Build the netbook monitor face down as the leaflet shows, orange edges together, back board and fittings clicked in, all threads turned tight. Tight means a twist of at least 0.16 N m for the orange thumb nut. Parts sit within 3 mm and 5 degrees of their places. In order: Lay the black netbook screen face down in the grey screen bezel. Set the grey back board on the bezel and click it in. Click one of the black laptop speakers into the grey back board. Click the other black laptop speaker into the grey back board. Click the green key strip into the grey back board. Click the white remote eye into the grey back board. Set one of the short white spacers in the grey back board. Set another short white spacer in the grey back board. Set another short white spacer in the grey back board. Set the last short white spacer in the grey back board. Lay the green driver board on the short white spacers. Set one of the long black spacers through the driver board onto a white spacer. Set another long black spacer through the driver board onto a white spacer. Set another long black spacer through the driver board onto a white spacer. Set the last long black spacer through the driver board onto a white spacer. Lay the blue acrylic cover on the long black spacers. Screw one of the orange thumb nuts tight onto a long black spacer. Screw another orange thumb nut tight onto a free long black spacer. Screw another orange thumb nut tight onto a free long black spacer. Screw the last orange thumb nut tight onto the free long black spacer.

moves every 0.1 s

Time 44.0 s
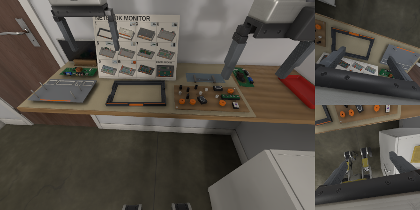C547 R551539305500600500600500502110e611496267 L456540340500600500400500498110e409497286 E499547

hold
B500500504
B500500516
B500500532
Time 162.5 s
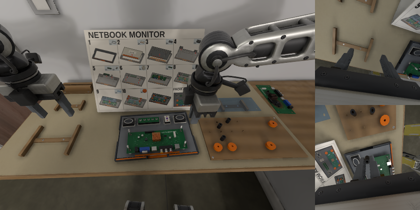C547 R526582307501600500504500400012e592508288 L424577308500600500600500508070e374522256 E504547

R452497481e459495518
R452497481500499500500e457494516
R452497481500498500500e455495513
R452496481e455496510 Le500497499
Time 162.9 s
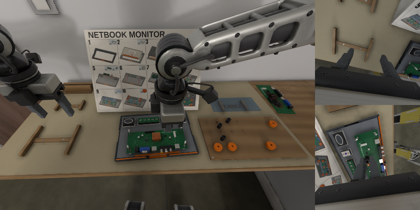C547 R505581299501600500506500400012e573505295 L424576308500600500600500508070e374522256 E504547

R452496482500499501500e455498507
R453497482e454498504
R457499483
R466502486500499500500
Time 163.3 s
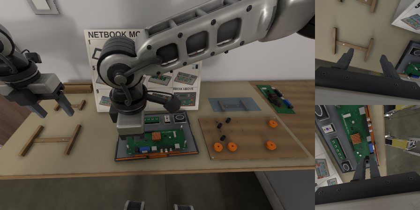C547 R485580291500600500507500400012e554504297 L424576308500600500600500508070e374521256 E504547

R476506490
R487507495
R495506499
R499503500500500501500
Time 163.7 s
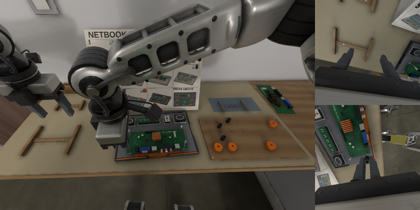C547 R478582288501600500508500400012e546506297 L424576308500600500600500508070e374521256 E504547

hold
hold
R500502500
R500505500
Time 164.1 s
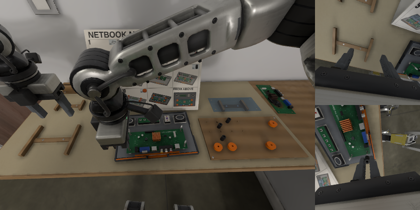C547 R478583288500600500508500400012e546506297 L424576308500600500600500508070e374521256 E504547

R499508500
R499510500
R500511500
R500513500
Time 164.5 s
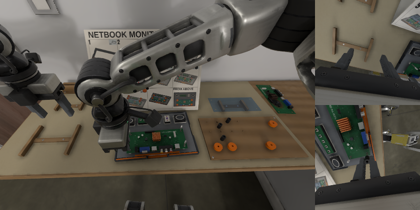C547 R477587288500600500508500400012e545508297 L424576308500600500600500508070e374521256 E504547

R500516500
R500517500
R500512500
R500507500
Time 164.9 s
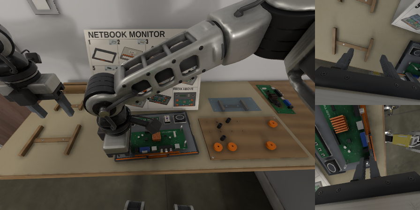C547 R478593288500600500508500400012e544512298 L424576308500600500600500508070e374521256 E504547

R500503500
hold
hold
R500500500500500500510
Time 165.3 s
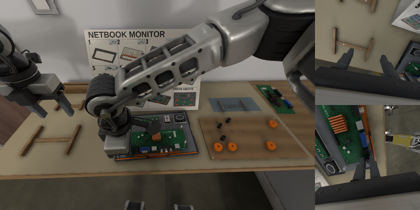C547 R477594288500600500508500400012e544512298 L424576308500600500600500508070e374521256 E504547

hold
hold
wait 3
R500496500
R501492500500500500497
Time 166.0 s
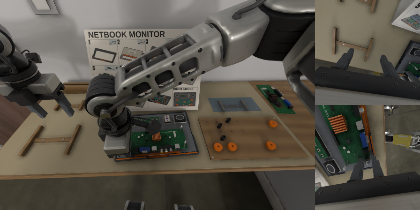C547 R477593288500600500508500400022e544512298 L424576308500600500600500508070e374521256 E504547

R504486501500501500500
R511483502500502500500
R523485504500505500500
R535490505500508500500
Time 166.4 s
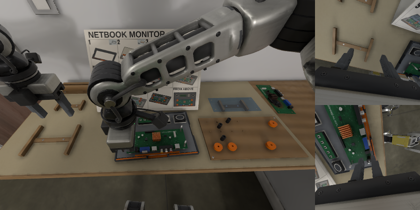C547 R483587289500600500504500400019e550508298 L424576308500600500600500508070e374521256 E504547

R546496507500510500500
R552499508500511500500
R554500508499511499503e551492489
R554500508499511499500
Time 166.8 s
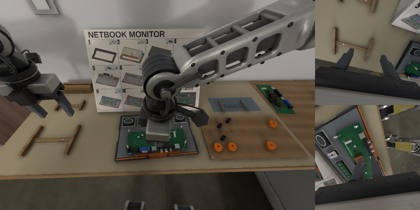C547 R504586292500600500489500401022e571504295 L424576308500600500600500508070e374521256 E504547

R553500508500511500500
R554500508500511500500
R554500508500511499500
R553500508500511499500
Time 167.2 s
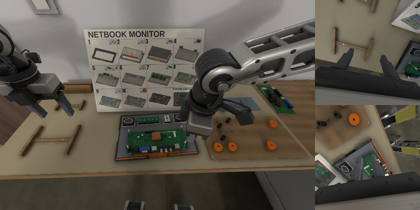C547 R527586296499600500472500404022e594505285 L424576308500600500600500508070e374521256 E504547

R553500508500511499500e544505467
R552501508500511499500e539506465
R545504507500510499500e532509469
R536508505500508500500e522511476
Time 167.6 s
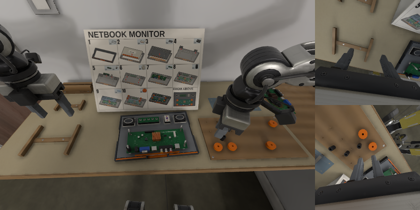C547 R549586299500600500457500410022e612509271 L424576308500600500600500508070e374521256 E504547

R523512504500505500500
R511515502
R504513501500501499500
R501509500
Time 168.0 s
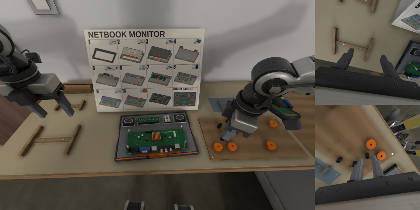C547 R556592300500600500453500412022e615512267 L424576308500600500600500508070e374521256 E504547

hold
R499501500
hold
hold
R500503500
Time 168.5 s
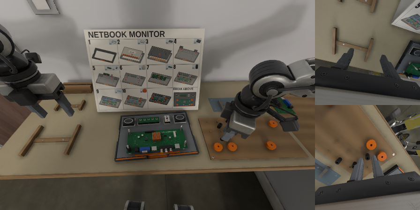C547 R556593300500600500453500412022e615512268 L424576308500600500600500508070e374521256 E504547

R500507500
R500510500
R500510500e500509503
R500509500e503511501
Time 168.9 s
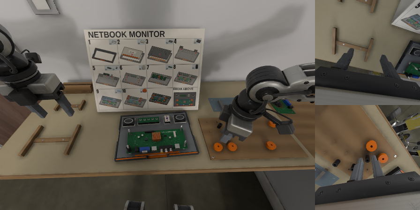C547 R556597300500600500453500412022e615515269 L424576308500600500600500508070e374521256 E504547

R500507500e503508500
Re501504500
hold
hold
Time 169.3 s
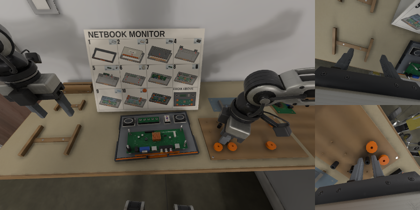C547 R556598300500600500453500412022e615517269 L424576308500600500600500508070e374521256 E504547

R500500500500500500494
hold
hold
hold
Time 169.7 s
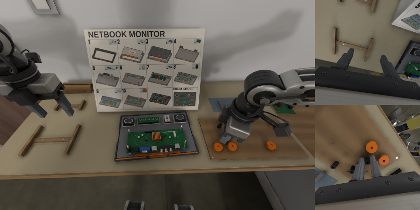C547 R556598300500600500453500412016e615517269 L424576308500600500600500508070e374521256 E504547

R500500500500500500493
hold
hold
hold
R500495500500500500497
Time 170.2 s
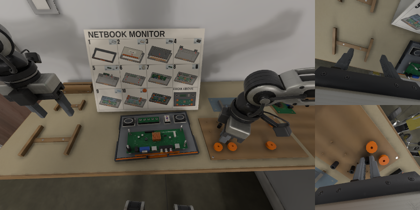C547 R556598300500600500453500412011e615517269 L424576308500600500600500508070e374521256 E504547

R500488500
R499479500500500500497
R497472500500499500500
R488472500500497500500
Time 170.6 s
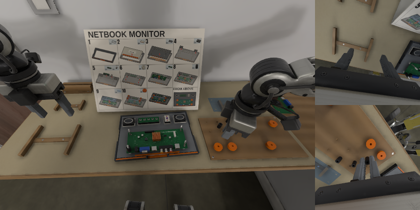C547 R555590300500600500453500412011e616514267 L424576308500600500600500508070e374521256 E504547

R478477500500495500500
R465485501500493500500
R455491502500491500500e466485533
R449496501499489500500e458487536
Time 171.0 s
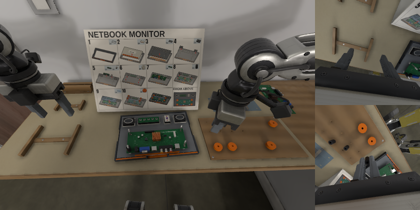C547 R541583300500600500462500407011e606508277 L424576308500600500600500508070e374521256 E504547

R447497501500489500500e454491534
R447497501500489500500e454495530
R448496502500489501500e454497525
R448497501500489501500e454498521
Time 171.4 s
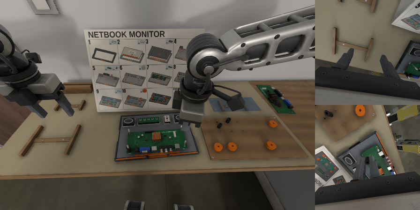C547 R518581301501600500478500402011e586505290 L424576308500600500600500508070e374521256 E504547

R447497501500489501500
R447497501500489500500
R448497502500489500500
R450497501500489501500
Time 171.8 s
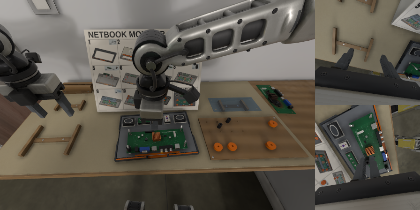C547 R495580301501600500495500400011e564506297 L424576308500600500600500508070e374521256 E504547

R452498501500490501500
R461502501501492501500
R473506501501494500500
R486506501
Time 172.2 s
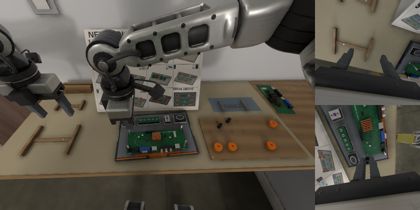C547 R478581302501600500508500400011e548509298 L424576308500600500600500508070e374521256 E504547

R495505501500499501500
R499504501
hold
hold
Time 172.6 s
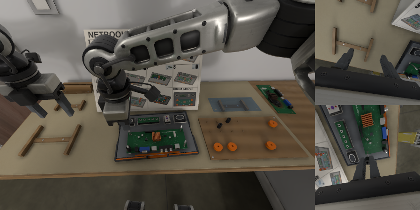C547 R477582302500600500508500400011e547511298 L424576308500600500600500508070e374521256 E504547

hold
R501502499
R501505499
R501508500
R500509500
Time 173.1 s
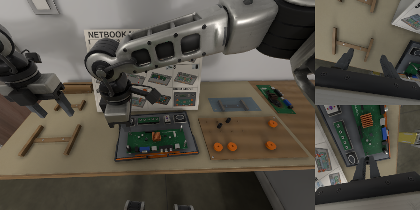C547 R477584302500600500508500400011e547512299 L424576308500600500600500508070e374521256 E504547

R500511500
R500513500
R500516500
R500517500
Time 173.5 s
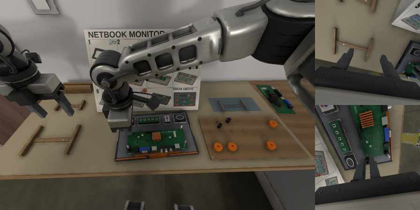C547 R477590302500600500508500400011e547514299 L424576308500600500600500508070e374521256 E504547

R500512500
R500507500
hold
hold
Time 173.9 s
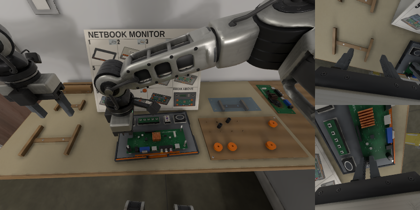C547 R477594302500600500508500400011e546516300 L424576308500600500600500508070e374521256 E504547

hold
R500500500500500500503
hold
R500500500500500500505
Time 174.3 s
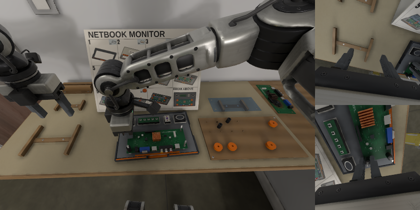C547 R477594302500600500508500400014e546516300 L424576308500600500600500508070e374521256 E504547

hold
hold
hold
R500496500
R501491500
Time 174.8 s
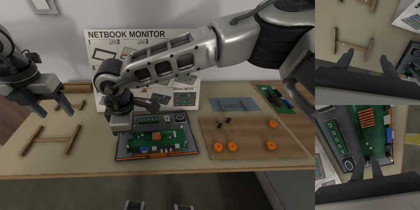C547 R477592302500600500508500400019e546516300 L424576308500600500600500508070e374521256 E504547

R505486501e505488498
R511483502
R523485504
R536491506
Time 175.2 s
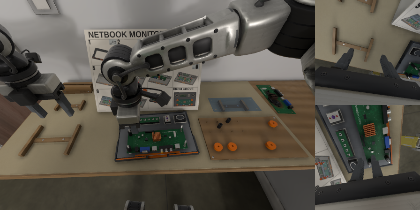C547 R485586303500600500508500400019e552511299 L424576308500600500600500508070e374521256 E504547

R546496509500501500500
R551499510500501500503
R553500510500501499500
R554500510500501499500
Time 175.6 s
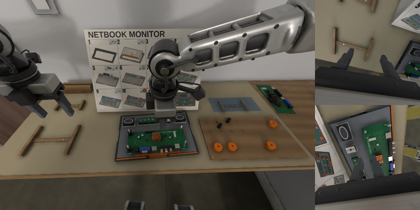C547 R507586307500600500507500400022e572510297 L424576308500600500600500508070e374521256 E504547

R554500510
R554500510500501500500e545501481
R553500510e542500478
R553500509500501499503
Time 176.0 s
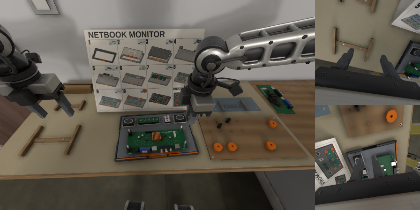C547 R530586311499600501506501400022e593510288 L424576308500600500600500508070e374521256 E504547

R554500509500501499500
R554500510500501500504
R554500510499501500500
R552501510e526505473
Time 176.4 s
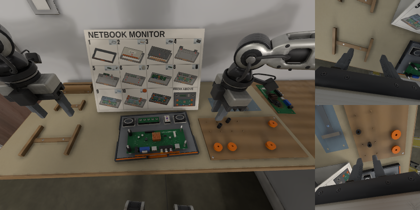C547 R553586316499600500504500400026e609513276 L424576308500600500600500508070e374521256 E504547

R545504509500501499500
R536507507
R523512504
R511516502
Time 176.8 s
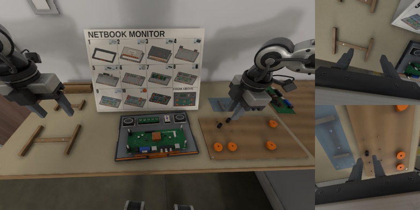C547 R567589318500600500504500400026e616516268 L424576308500600500600500508070e374521256 E504547

R503513501
R500509500
hold
R500501500
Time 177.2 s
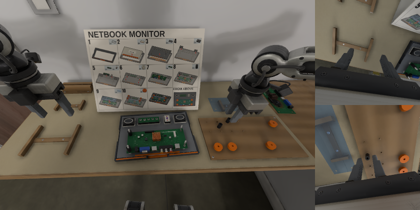C547 R567593318500600500504500400026e616518269 L424576308500600500600500508070e374521256 E504547

hold
R500500500
hold
R500503500
R500507500
R500510500
R500511500
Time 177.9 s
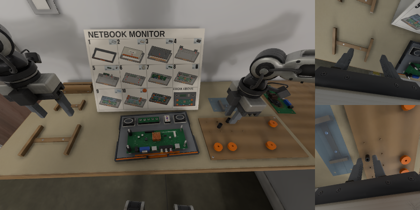C547 R567595318500600500504500400026e616519269 L424576308500600500600500508070e374521256 E504547

R500509500
R500507500
hold
hold
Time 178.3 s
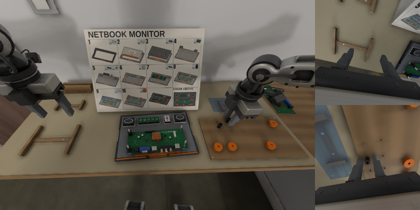C547 R567598318500600500504500400026e616520270 L424576308500600500600500508070e374521256 E504547

R500500500500501500491
hold
hold
R500500500500500500492
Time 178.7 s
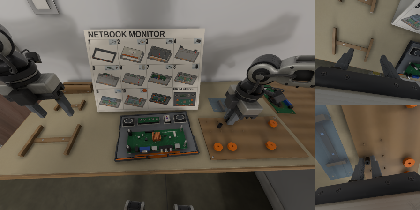C547 R567598318500600500503500400017e616520270 L424576308500600500600500508070e374521256 E504547

hold
R500499500500500500496
hold
hold
